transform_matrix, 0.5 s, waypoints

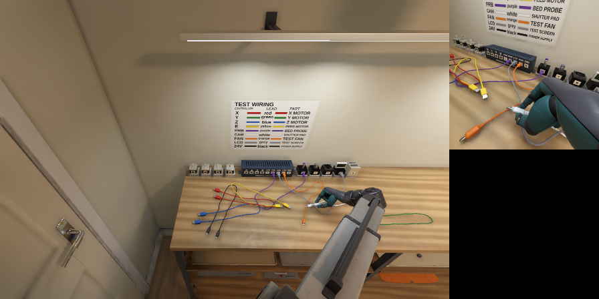R 444 -450 903, 9 49 -87, 98 -18 0, 0, tips 16 36 122, 17 60 122, 7 32 74, -8 28 67, -17 30 59. Base. Camera 34 144 1704, 74 -23 -64, -30 -95 0
matrix: 0.155 0.984 0.089 0.444 0.853 -0.178 0.491 -0.450 0.499 0.000 -0.867 0.903; gripper: 0.000; thumb: 0.016 0.036 0.122; index: 0.017 0.060 0.122; middle: 0.007 0.032 0.074; ring: -0.008 0.028 0.067; little: -0.017 0.030 0.059
base: 0.000 0.000 0.000

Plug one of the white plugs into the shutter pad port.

matrix: 0.154 0.984 0.089 0.444 0.852 -0.178 0.492 -0.450 0.500 0.001 -0.866 0.908; gripper: 0.001; thumb: 0.017 0.045 0.119; index: 0.017 0.054 0.121; middle: 0.007 0.033 0.072; ring: -0.009 0.030 0.064; little: -0.017 0.031 0.058
